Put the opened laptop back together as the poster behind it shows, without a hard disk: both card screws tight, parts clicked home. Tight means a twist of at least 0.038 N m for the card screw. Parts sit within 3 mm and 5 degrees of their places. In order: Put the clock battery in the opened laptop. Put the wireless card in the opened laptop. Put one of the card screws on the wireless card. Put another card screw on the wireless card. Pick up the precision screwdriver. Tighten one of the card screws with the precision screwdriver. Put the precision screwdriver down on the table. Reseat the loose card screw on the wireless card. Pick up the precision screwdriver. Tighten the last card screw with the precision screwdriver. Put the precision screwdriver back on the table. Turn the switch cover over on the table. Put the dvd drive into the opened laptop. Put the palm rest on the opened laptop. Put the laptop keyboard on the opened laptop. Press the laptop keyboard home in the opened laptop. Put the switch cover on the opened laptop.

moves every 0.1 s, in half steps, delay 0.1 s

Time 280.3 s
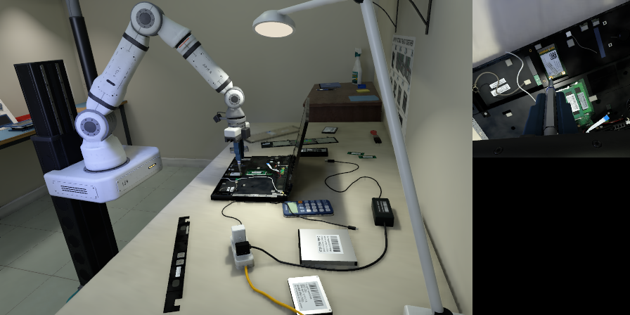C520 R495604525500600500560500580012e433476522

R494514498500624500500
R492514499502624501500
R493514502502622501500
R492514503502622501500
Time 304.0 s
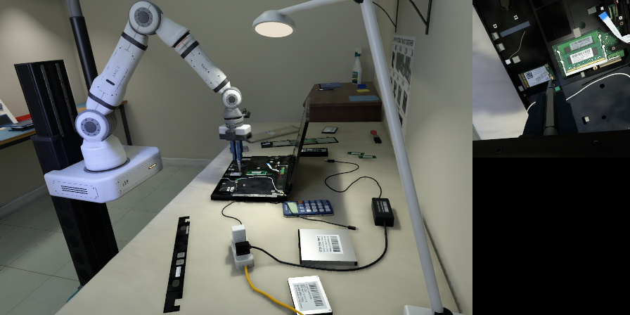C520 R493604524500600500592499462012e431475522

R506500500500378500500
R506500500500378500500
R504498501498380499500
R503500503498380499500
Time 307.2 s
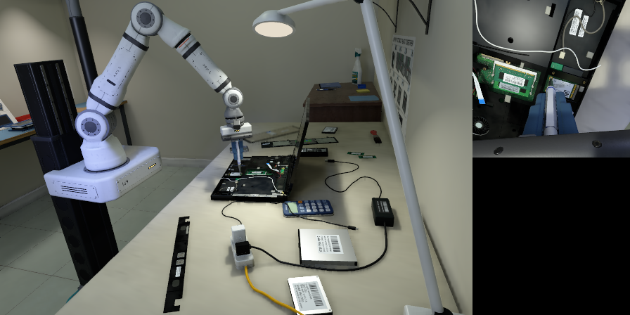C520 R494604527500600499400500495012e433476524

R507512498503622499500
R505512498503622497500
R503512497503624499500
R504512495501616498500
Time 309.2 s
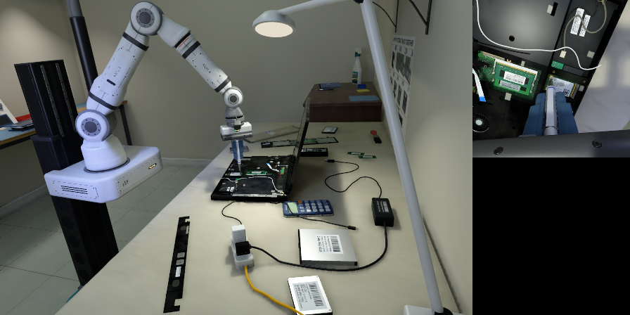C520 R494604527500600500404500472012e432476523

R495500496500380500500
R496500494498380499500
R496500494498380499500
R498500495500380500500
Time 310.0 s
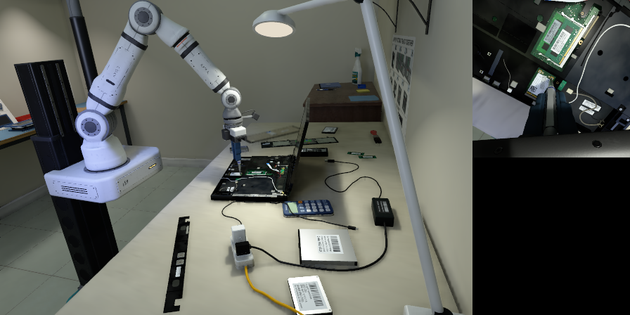C520 R492604525501600500558500419012e431475522

R506500496500380500500
R505500498499380502500
R505500498498378499500
R506498500498378499500
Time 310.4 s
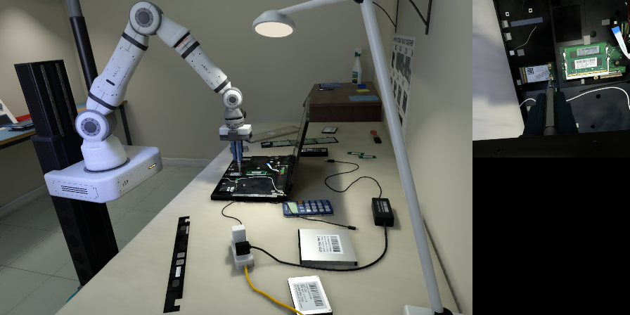C520 R494604524500600500600500494012e432476522

R506498502500380500500
R506500502500380500500
R506500502500380500500
R503500503500380500500
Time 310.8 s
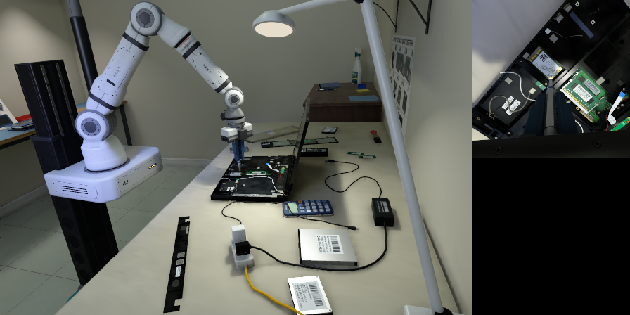C520 R495604525500600500575500566012e433476522

R502500505500386500500
R502500505500428500500
R501502503500474500500
R500508500
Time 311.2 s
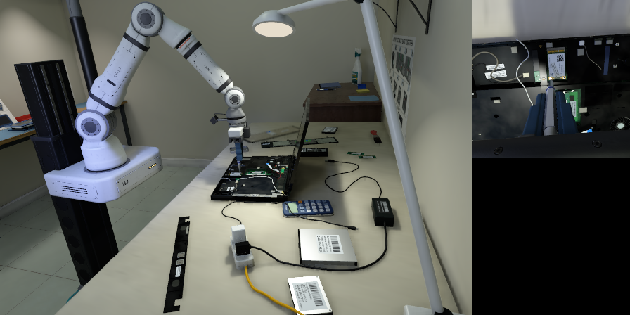C520 R495604526500600500519500598012e433476522

R499512497501508498500
R499514497500550500500
R498514495500594500500
R496514494500618500500
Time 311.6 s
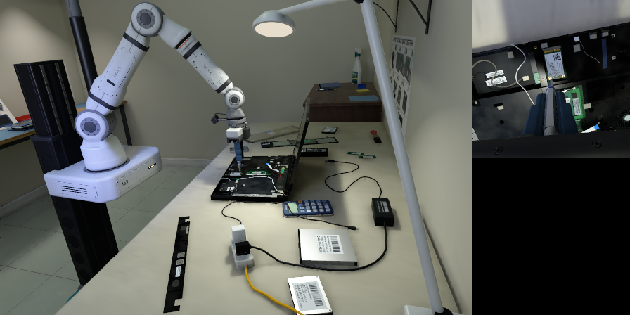C520 R495604525500600500551500586012e433477522

R493514495500622500500
R493514497499622502500
R492514499499624502500
R491514501502624501500
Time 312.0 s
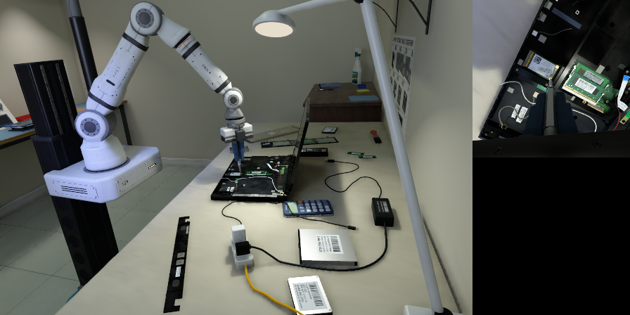C520 R494604524501600500599499514012e433476522

R491514501502622501500
R492514503501622503500
R493514506503624503500
R493514506504624501500
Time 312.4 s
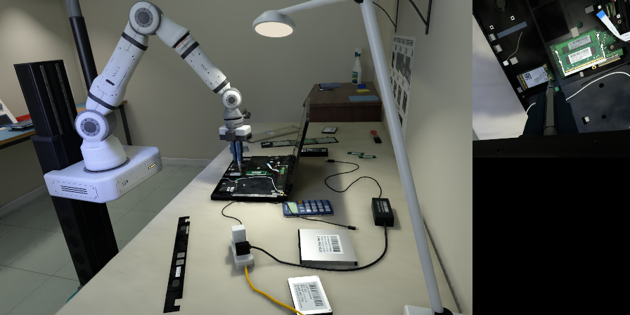C520 R493604524501600499580498440012e432476522

R495514509504622501500
R496514509504622501500
R498514510504622501500
R501514509504624501500
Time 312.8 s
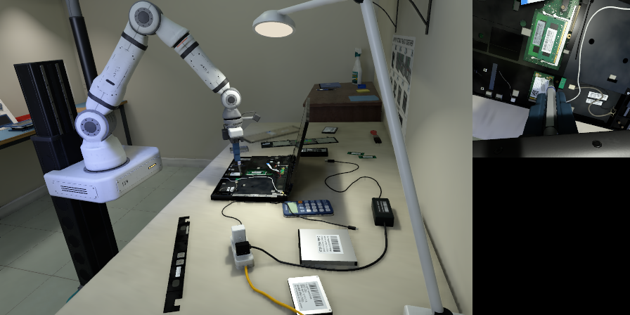C520 R492604525501600499504499400012e432475523

R503512510504624500500
R503512508504622500500
R505512508503622499500
R506514507503622499500
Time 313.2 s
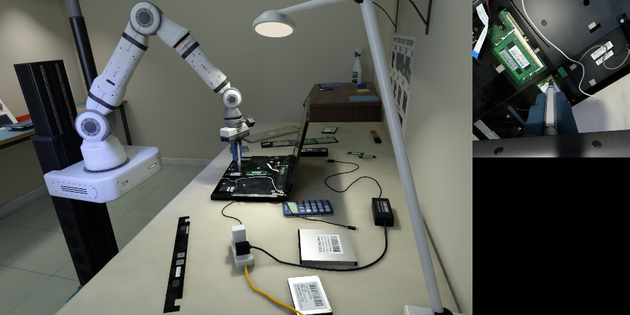C520 R493604527500600499418499443012e432476523

R507514505503622499500
R507512503503624497500
R508512501503624497500
R507512498503622497500
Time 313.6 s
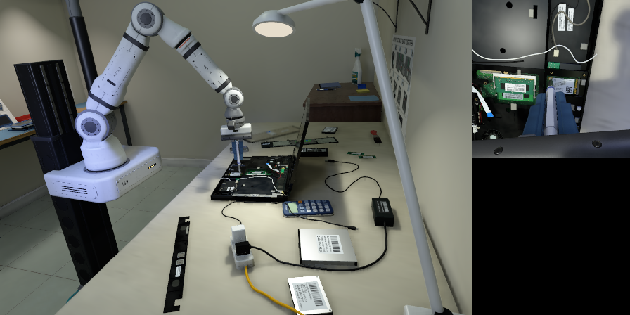C520 R494604527500600499402500518012e433476524

R508512497503622497500
R506514496501624498500
R504514495501616498500
R503514497501574498500
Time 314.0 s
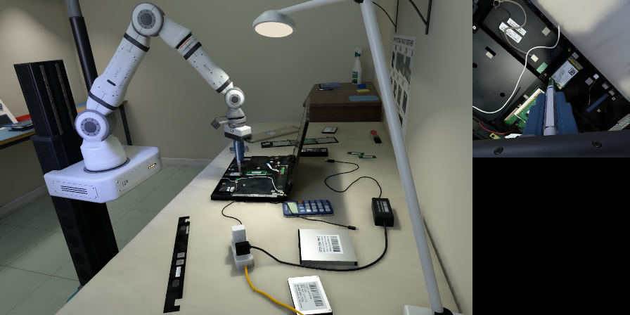C520 R495604526500600500461500592012e433477523

hold
hold
hold
R500504500
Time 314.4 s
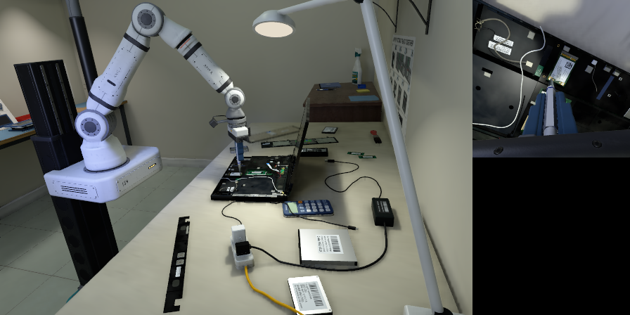C520 R495604526500600500472500596012e434477523

R500498500501494498500
R499496502500452500500
R499496504500406500500
R498498506500384500500
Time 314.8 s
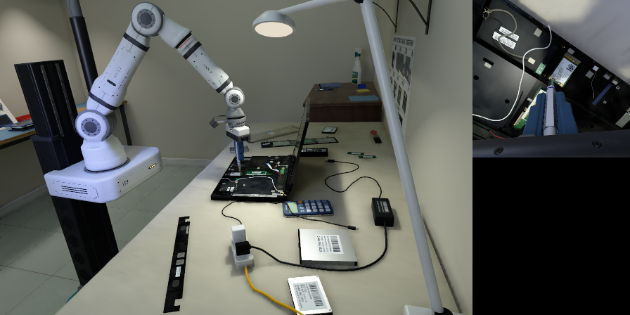C520 R495604527500600500440500580012e433476523

R496500505500380500500
R493500502500380500500
R493500502500380500500
R494500500500380500500
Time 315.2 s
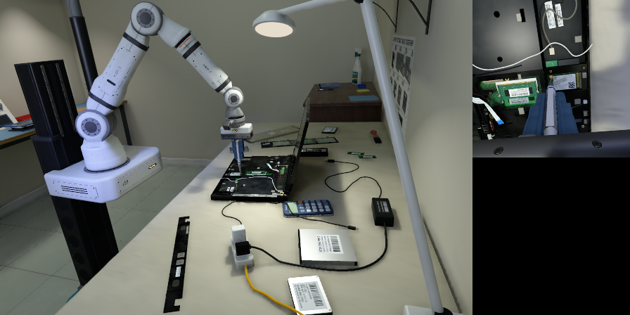C520 R494604527500600500400500504012e432476523

R494500500498380499500
R494500498498380499500
R494500498500380500500
R495500496499380502500
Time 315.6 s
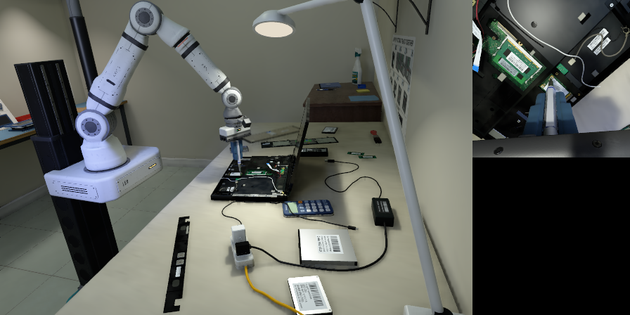C520 R493604527501600500426500433012e432475523

R496500494498378499500
R498500493498378499500
R498500493500380500500
R500500494499380502500
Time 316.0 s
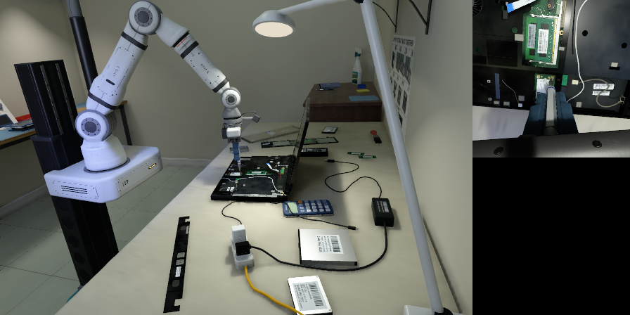C520 R492604526500600500517500401012e431475522

R502500494498380499500
R504500495498378499500
R504498495500378500500
R505498498500380500500
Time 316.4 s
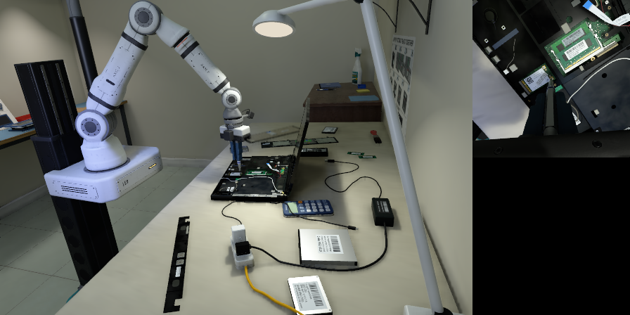C520 R493604525500600500588500452012e432475522

R505500498498380499500
R506500500498380499500
R506500500500380500500
R506500502500378500500
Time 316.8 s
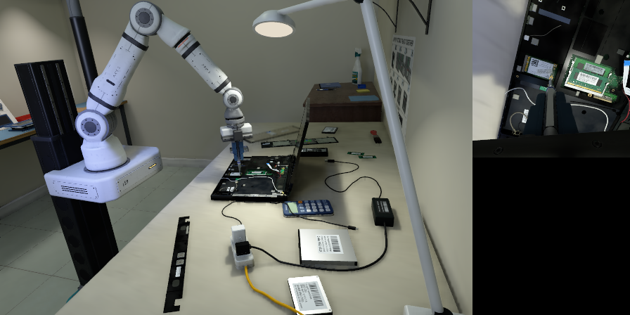C520 R494604524501600500596500527012e432476522

R505500504500378500500
R504498506498380499500
R502498505498388499500
R501500503500428500500
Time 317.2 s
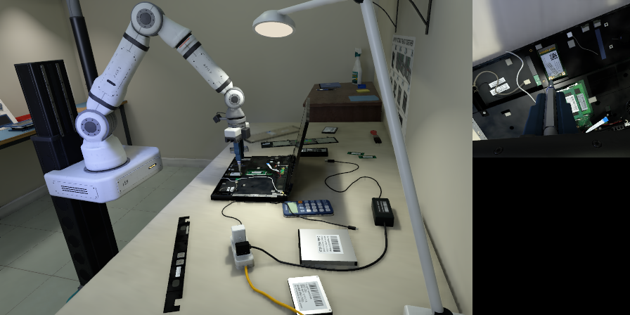C520 R495604525501600500539500592012e433476522

R500502500
R500508500
R500512500500508500500
R499514497500548500500
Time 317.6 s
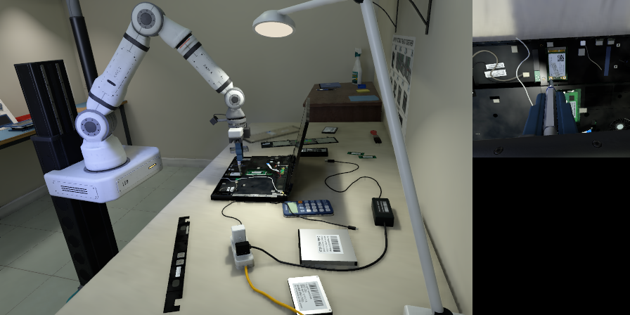C520 R495604525500600500520500598012e433477522

R497514497502594501500
R495514496502618501500
R493514495500624500500
R493514497500624500500
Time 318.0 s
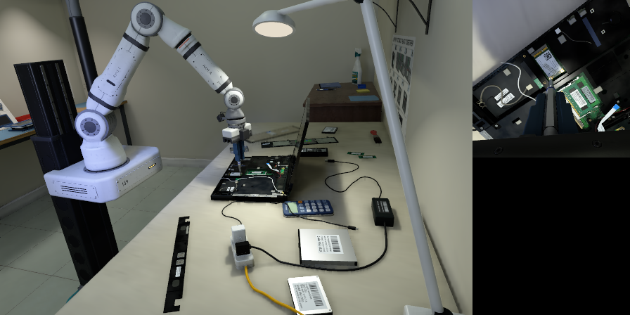C520 R495604524501600500576500565012e433477522

R492514499502622501500
R493514502502622501500
R492514503501624503500
R493514506501624503500
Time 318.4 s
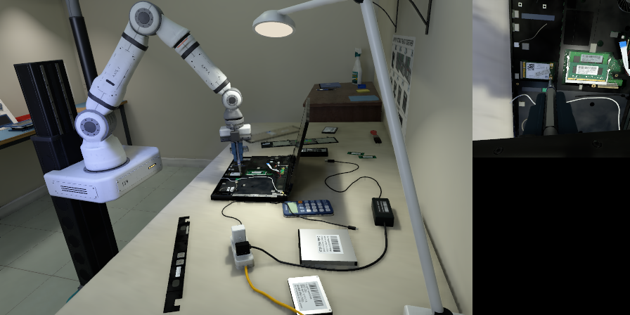C520 R493604524501600500595499470012e432476522

R493514506502622501500
R495514507502622501500
R497514507504622501500
R499514508504622501500
